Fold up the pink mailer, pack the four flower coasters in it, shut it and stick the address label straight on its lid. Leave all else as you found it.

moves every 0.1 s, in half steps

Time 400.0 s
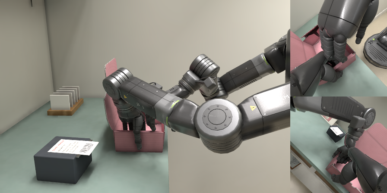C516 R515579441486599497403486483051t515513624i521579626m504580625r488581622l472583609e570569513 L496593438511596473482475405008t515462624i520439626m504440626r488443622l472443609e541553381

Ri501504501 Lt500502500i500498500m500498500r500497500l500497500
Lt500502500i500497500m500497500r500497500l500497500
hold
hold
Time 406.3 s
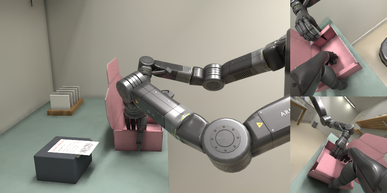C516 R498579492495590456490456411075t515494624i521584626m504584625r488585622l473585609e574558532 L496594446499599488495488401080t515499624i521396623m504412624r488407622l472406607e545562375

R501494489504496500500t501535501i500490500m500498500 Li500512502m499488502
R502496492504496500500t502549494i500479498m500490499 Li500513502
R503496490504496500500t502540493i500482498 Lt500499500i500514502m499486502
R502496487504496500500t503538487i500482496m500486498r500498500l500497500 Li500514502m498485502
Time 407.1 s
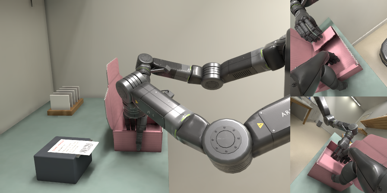C516 R498578489497592462495462408053t515511624i521578625m504579625r488580622l472583609e572557531 L496594445499599489496489401074t515499624i521412626m504409626r488407622l472406607e545562374

R503506495510498498500t501498499m500501500 Li499504500
R501508498516500499500t501500500m500499500r500499500l500499500 Li499503500
R500510500521500499500t500507501i500498500r500494500l500494500
R500518500521500497500t501515500i500494500m500497500l500494500 Li500500499m499486500
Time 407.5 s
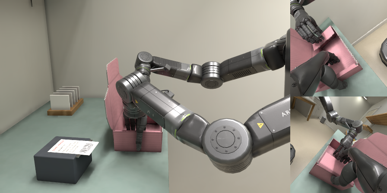C516 R499580489498596473496473404056t515508624i521579625m504579625r488579622l472581609e571556531 L496594445498599489496489401073t515498625i521413626m504408626r488407622l472406607e545562375

R498522499521498494500t501525498i500489499m500495500 Lt501498500i500499499m499485500
R496524498520498492500t502530494i500486497m500493498e488484492 Li500498499
R496524498519500494500t501520496i500492498m500497499 Li500496500
R496524494517500493500t500513498m500497500r500497500l500497500 Li500496500
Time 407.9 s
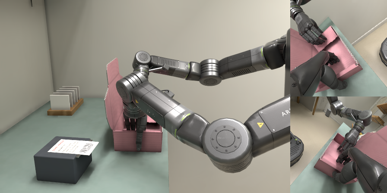C516 R499585491503599488495488401032t516524623i521567624m504573624r488575622l473577609e569552530 L496594445498599489496488401073t515498624i521411625m504408625r488407622l472406607e545562375

R495522491514498494500t500502500i500501501m500500501r500499500l500499500
R495518493513498495500t500496501i500504501m500501501r500501500l500501500 Lt501499501i500496500m500485501
R495516496513500495500i500503501r500502500l500502500
R496514500511500496500t499498501i500503501m500500501r500499500l500499500 Li501495500
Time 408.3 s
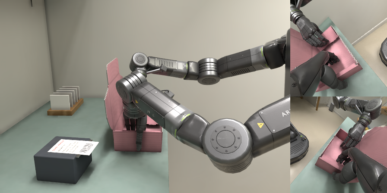C516 R498589490507600499495500400038t516519624i521570624m504574625r488575622l472577609e566551527 L496594445498599489496489401075t515498625i521409626m504407625r488407622l472406607e545562375

R495510502508500497500i500503501m500496501r500495500l500495500 Lt501499500
R496506503506500496500
R496506503506500496500t499503500i500499500m500499500r500495500l500495500
R497504501504500497500t501518496i500491498m500496498
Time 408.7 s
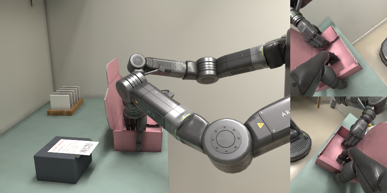C516 R497590491509599504495505400039t515519625i521573625m504572626r488570622l472572609e564550524 L496594445498599489496489401075t516498625i521408626m504407625r488407622l472406607e545562375

R499504502502500496500t500512498i500494499m500499499 Lt500501500
R499502502t500512498i500495499m500497499r500498500l500498500
R499502497501500498500t500510499i500496500m500498500l500497500
R499502497502500496500t501511498i500495499m500497499r500498499 Li500497499m499486500
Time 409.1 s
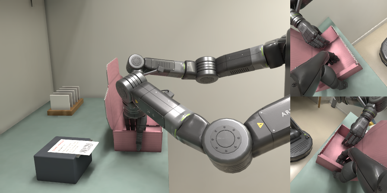C516 R497591492512599506495507400028t515525624i521567624m504569625r488568622l472569609e564549523 L496594445498599489496489401076t515499625i521408626m504407625r488407622l472406607e545562375

R498502499502500496500t501513497i500494499m500497499r500498499l500498500
Rt501514497i500494499m500496500l500498500
R498502499t500515496m500497500 Lt500499500
R498502499t500515496i500494499m500497500l500498500 Lm499486501
